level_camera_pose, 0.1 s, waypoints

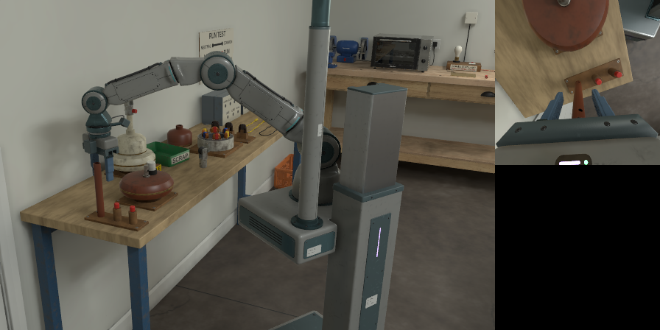R -419 528 1398, 0 100 1, 78 0 -62, 55. Base. Camera 667, 1 33 94, 100 -2 0
R395632599500600501578500438055 B500500500

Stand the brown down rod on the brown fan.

R394634598500600501578500437055
